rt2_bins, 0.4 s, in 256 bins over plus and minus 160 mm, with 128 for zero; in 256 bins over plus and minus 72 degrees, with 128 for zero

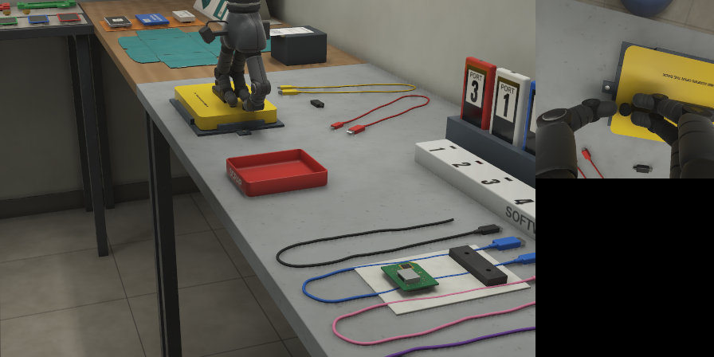R 526 -579 890, -1 1 -100, 60 80 0, 20, tips 0 -22 159, 15 20 160, -15 20 160. Base. Camera -636 -1195 1278, 83 41 -37, 44 -90 -1

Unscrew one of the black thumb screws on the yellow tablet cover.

0 131 130 128 127 128 55 221 128 128 128 128 128 128 128 128 128 128 128 128
